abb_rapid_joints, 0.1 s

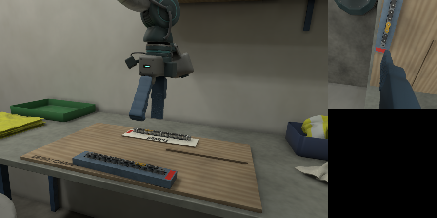R joints 55 11 104 0 64 51, 304 -390 204, 0 0 -100, 96 -27 0, 90. Torso joints 64. Base. Camera -247 -481 345, 97 13 -22, 14 -99 5
MoveAbsJ [54.8,11.4,104.3,-0.3,64.0,51.3], vmax, fine, tool0;
g_MoveTo 90.0;
Set_torso [64.2];
Set_base [0.0,0.0,0.0];

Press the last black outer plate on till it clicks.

Stop;
